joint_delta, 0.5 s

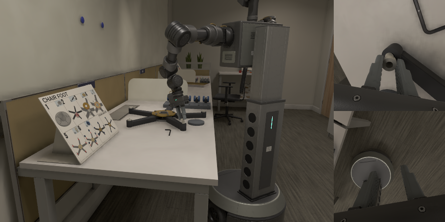R joints 121 40 -116 123 -73 16 -16, 451 -279 334, 1 0 -100, 10 -100 0, 38. L joints 84 116 -140 121 -56 -19 19, -8 535 73, -28 -9 -96, 90 32 -29, 22. Torso joints 793. Base. Camera -1134 1202 429, 87 -44 -24, -45 -89 0

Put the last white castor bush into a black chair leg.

R500501500502500499501500 L515602492513580461384479 B500500500
